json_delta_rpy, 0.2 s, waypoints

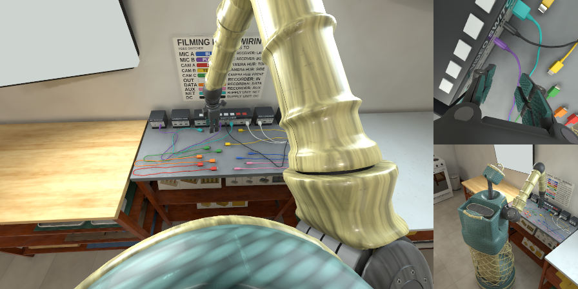R 763 -287 71, 9 -1 -100, -99 6 -9, 50. Base. Head -24 49. Camera 122 -32 702, 60 -27 -75, -40 -91 0

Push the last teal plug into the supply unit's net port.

{"arm": {"position": {"x": 20.7, "y": 34.6, "z": 0.0}, "rotation": {"roll": 0.2, "pitch": -2.5, "yaw": -35.7}}, "head": {"pan": 0.7, "tilt": 0.0}}
